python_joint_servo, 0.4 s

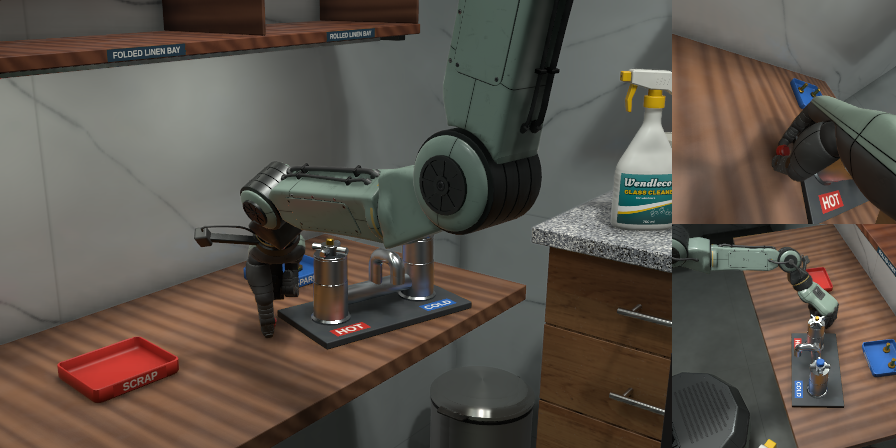R joints 19 4 78 -27 -55 48, 542 -225 19, 0 0 -100, 55 -84 0, 7, tips 20 38 148, 21 73 150, 9 54 76, -13 52 68. Torso joints 817. Camera -122 720 517, 48 -83 -29, -87 -49 -1
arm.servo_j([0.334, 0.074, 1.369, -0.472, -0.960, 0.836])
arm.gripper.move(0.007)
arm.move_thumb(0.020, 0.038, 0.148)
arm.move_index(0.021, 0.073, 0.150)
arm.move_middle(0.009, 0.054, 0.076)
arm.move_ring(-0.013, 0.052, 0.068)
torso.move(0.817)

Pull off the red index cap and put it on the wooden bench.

arm.servo_j([0.337, 0.073, 1.370, -0.465, -0.956, 0.823])
arm.gripper.move(0.008)
arm.move_thumb(0.020, 0.037, 0.148)
arm.move_index(0.021, 0.074, 0.150)
arm.move_middle(0.008, 0.054, 0.076)
